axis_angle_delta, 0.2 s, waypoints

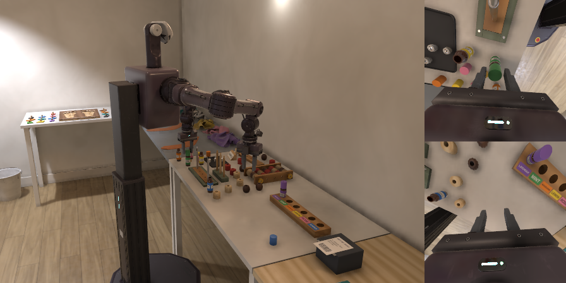R 336 -390 191, 0 0 -100, 43 -90 0, 40. L 343 216 92, 0 0 -100, -100 7 0, 39. Base. Camera -655 -1621 809, 51 80 -30, 84 -54 0

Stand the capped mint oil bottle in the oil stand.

right position: 0.0 0.0 0.0
left position: 0.0 0.0 0.1; rotation: 0.00 -0.01 1.00 29.5
base: 0.0 0.0 0.0
